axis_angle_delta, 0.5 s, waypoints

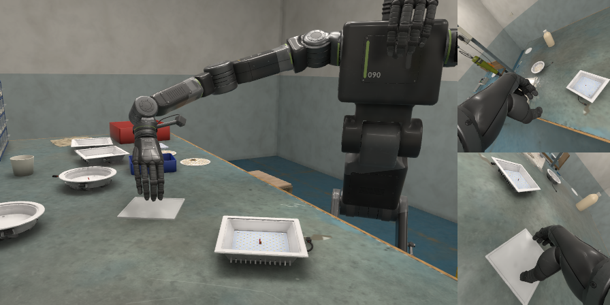R 473 -575 52, 1 1 -100, 81 59 1, 82, tips 15 -2 124, 21 95 125, 4 95 125, -12 96 122, -28 97 106. L 491 -31 404, 10 -8 -99, -98 15 -12, 27, tips 15 -26 124, 21 -68 125, 4 -67 125, -12 -68 122, -28 -70 109. Camera 1283 -105 363, -93 -31 -22, -32 95 1

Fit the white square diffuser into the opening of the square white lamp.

right position: 0.0 -0.1 -2.0; rotation: -0.95 -0.27 -0.18 0.4; gripper: 8.2; thumb: 0.0 -0.1 0.0; middle: 0.0 0.0 0.0; ring: 0.0 0.0 0.0; little: 0.0 0.0 0.0
left position: 0.0 -0.2 -0.2; rotation: 0.24 -0.61 -0.76 0.7; gripper: 2.7; thumb: 0.0 0.0 0.0; index: 0.0 0.0 0.0; middle: 0.0 0.0 0.0; ring: 0.0 0.0 0.0; little: 0.0 0.0 0.0
